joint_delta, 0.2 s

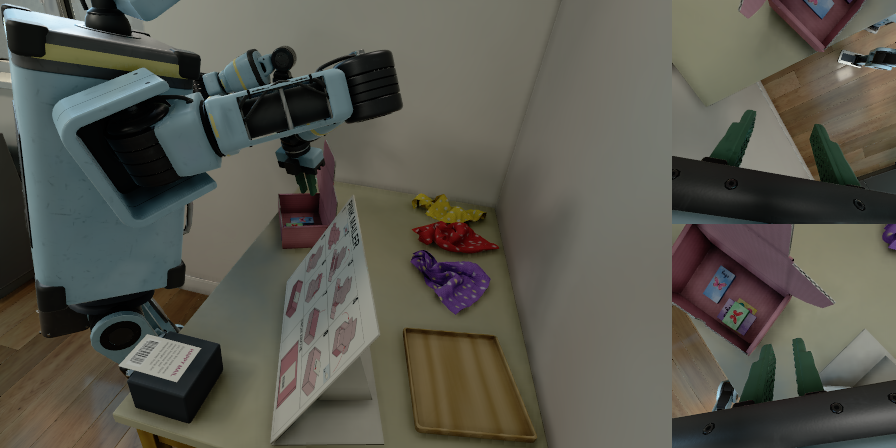R joints 119 26 -117 122 76 -65 76, 408 -86 212, 31 4 -95, 37 -92 8, 20. L joints 80 33 -51 84 69 -115 -50, 528 250 269, -2 0 -100, -100 0 2, 58. Torso joints 504. Base. Camera -107 -841 652, 54 67 -51, 80 -60 7

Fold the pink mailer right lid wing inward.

R500497501499501499501500 L499502501501501501499500 B498513486
